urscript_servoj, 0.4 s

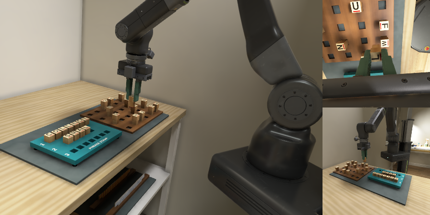R joints -31 41 89 0 50 -92, 515 198 113, 0 -1 -100, -84 -55 0, 19. Torso joints 470. Base. Camera -258 613 403, 77 -54 -34, -53 -84 13
servoj([-0.5458, 0.7209, 1.5474, -0.0084, 0.8743, -1.5973])
rq_move(211)
set_torso([0.470])
set_base([0.000, 0.000, 0.0000])

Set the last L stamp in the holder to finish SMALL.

servoj([-0.7509, 0.7573, 1.4796, -0.0018, 0.9052, -1.3966])
rq_move(255)
